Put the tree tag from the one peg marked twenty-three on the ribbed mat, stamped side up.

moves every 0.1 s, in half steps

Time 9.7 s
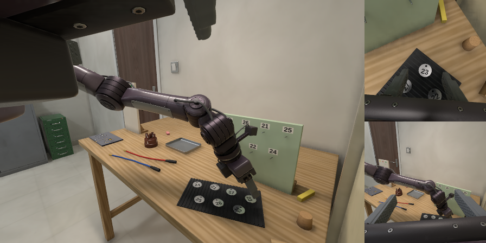C516 R492491289519507598598488482110e404508206 L547579355548587512525500403071e444512388

L469422494506500481509
L469424492506500481500
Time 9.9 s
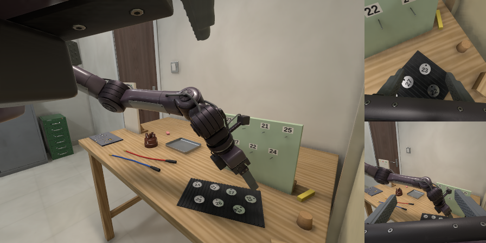C516 R492491288519507598598488482110e404508206 L544571355555583514525500403080e442515396

L473434493505498483500
L482460497502498488500
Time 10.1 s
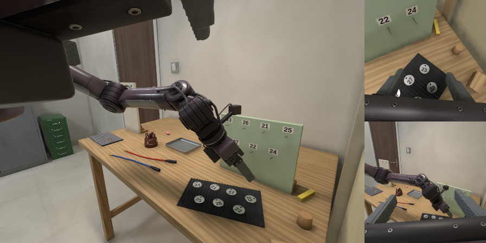C516 R491491288519507598598488482110e404508206 L541563354560578516525500403080e440516400

L492484501501500496500
hold
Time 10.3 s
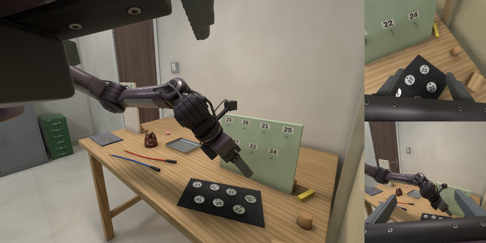C516 R491491288519507598598488482110e404508206 L540562353562577516525500403080e439517401

hold
hold
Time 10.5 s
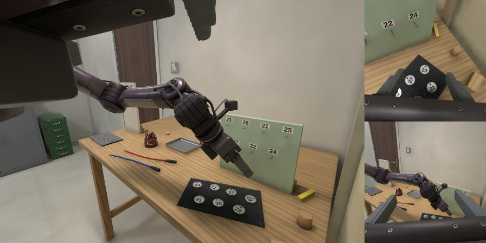C516 R492491288519507598598488482110e404508206 L540562353561577516525500403080e440517401

hold
L498498502
L500498502
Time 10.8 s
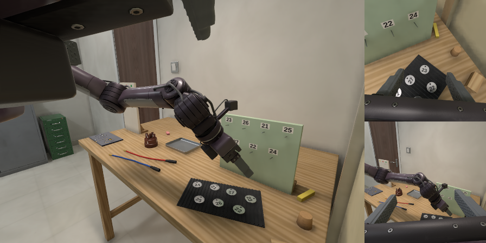C516 R492491288519507598598488482110e404508206 L540562353561577516525500403080e440517401

hold
hold
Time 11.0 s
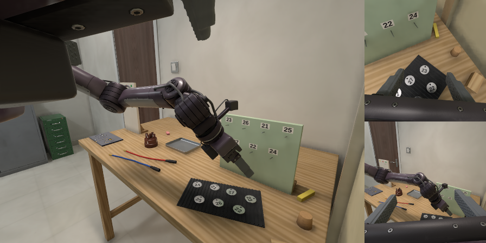C516 R492491288519507598598488482110e404508206 L541562353561577516525500403080e440517401

hold
hold
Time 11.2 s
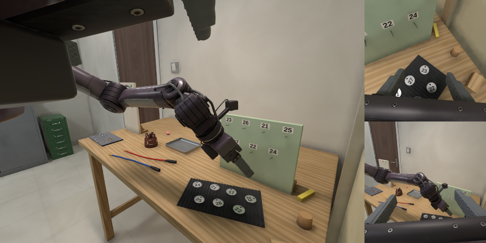C516 R492491288519507598598488482110e404508206 L541562353561577516525500403080e440517401

hold
hold
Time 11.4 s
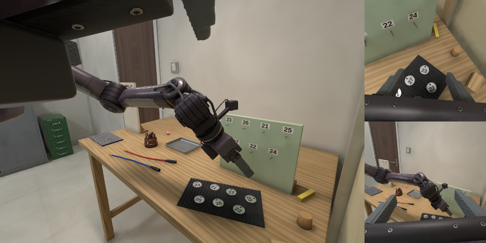C516 R492491288519507598598488482110e404508206 L541561353561577516525500403080e440517401

hold
hold
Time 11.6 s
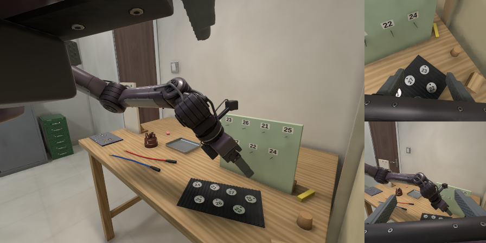C516 R492491288519507598598488482110e404508206 L541562353561577516525500403080e440517401

done
